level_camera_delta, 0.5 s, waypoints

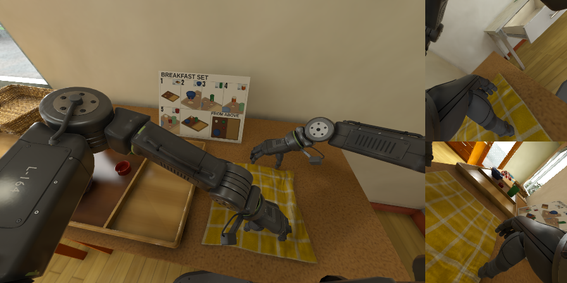R 186 449 331, -8 100 1, -98 -8 20, 72, tips 12 -3 105, 18 81 105, 3 81 105, -10 82 102, -24 83 89. L 130 444 111, 1 100 0, -98 1 21, 72, tips 13 3 105, 18 -81 105, 3 -81 105, -11 -82 102, -23 -82 89. Base. Camera 505, 0 71 70, 100 0 0

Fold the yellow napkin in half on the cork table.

R477503499499500493501t500500500r500500500l500500500 L501509500t500500500i500500500m500500500r500500500l500500500 B500500500
